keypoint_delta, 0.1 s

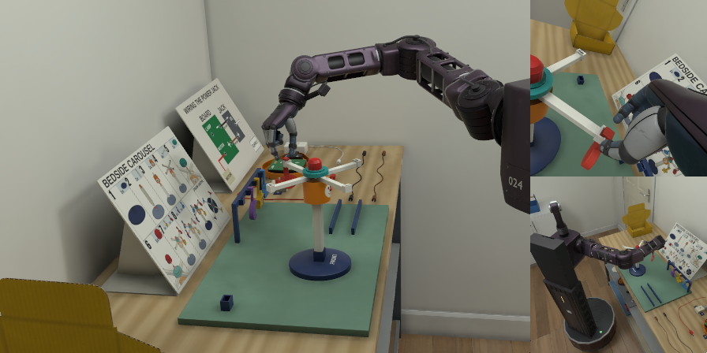R 9 478 1488, 8 98 -20, -83 -4 -55, 15, tips 13 20 104, 13 58 105, 6 37 59, -8 34 52, -18 34 47. Base. Camera 730, -2 34 94, 100 7 0

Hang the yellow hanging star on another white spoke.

R500500500504500503496500498t500499500i500502500m500500502r500499503l501499503 B500500500
